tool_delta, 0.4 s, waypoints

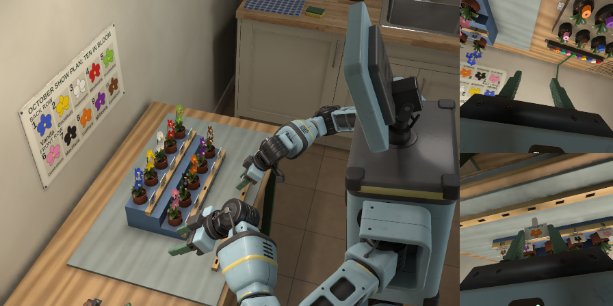R 68 1210 1211, -48 86 15, -29 0 -96, 46. L -111 991 773, -73 66 17, -22 0 -97, 59. Base. Camera 2124, 1 66 75, 100 -2 0

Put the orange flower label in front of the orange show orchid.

R413517517500500500498 L500500501500500500500 B501500500
